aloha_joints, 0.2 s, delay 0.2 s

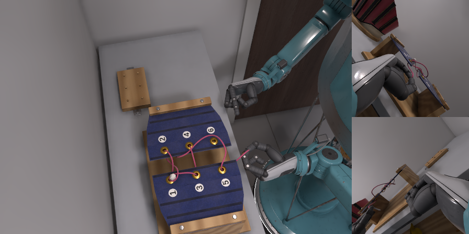R joints -23 27 -18 99 7 28 96, 351 -157 813, 45 89 0, 89 -45 1, 0, tips 21 44 80, 18 47 124, 6 44 74. L joints 24 21 -88 95 97 74 21, 391 -17 861, 65 -75 11, -76 -65 0, 0, tips 18 -38 107, 19 -49 107, 7 -44 63. Torso joints 303. Base. Camera 636 326 1674, -11 -51 -85, -97 25 -3
[0.412, 0.358, -1.536, 1.652, 1.699, 1.283, 0.365, 0.00, 0.018, -0.038, 0.107, 0.019, -0.049, 0.107, 0.007, -0.044, 0.063, -0.398, 0.466, -0.315, 1.734, 0.126, 0.489, 1.669, 0.00, 0.021, 0.044, 0.080, 0.018, 0.047, 0.124, 0.006, 0.044, 0.074, 0.303, 0.000, 0.000, 0.000]

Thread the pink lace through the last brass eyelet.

[0.458, 0.398, -1.486, 1.937, 1.790, 1.304, 0.143, 0.00, 0.020, -0.055, 0.095, 0.023, -0.034, 0.095, 0.007, -0.045, 0.063, -0.397, 0.465, -0.316, 1.730, 0.126, 0.491, 1.670, 0.00, 0.021, 0.044, 0.080, 0.018, 0.048, 0.125, 0.007, 0.043, 0.074, 0.304, 0.000, 0.000, 0.000]
